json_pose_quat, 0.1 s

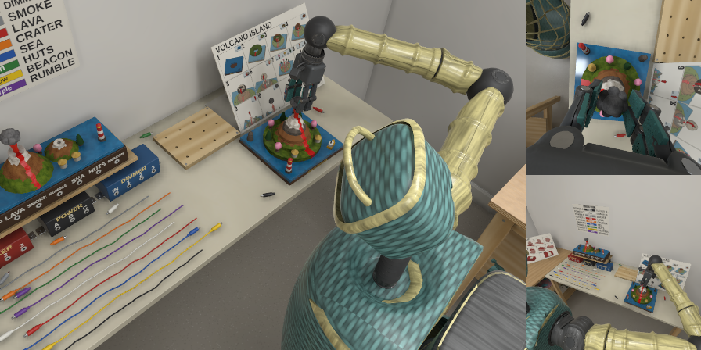R 587 -494 197, 5 15 -99, 96 -29 1, 47. Base. Camera -32 503 1204, 38 -53 -76, -76 -64 6
{"arm": {"position": [0.587, -0.494, 0.197], "rotation": [0.046, -0.800, -0.595, -0.067], "gripper": 0.047}, "base": [0.000, 0.000, 0.000]}

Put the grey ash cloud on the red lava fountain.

{"arm": {"position": [0.587, -0.494, 0.193], "gripper": 0.041}}
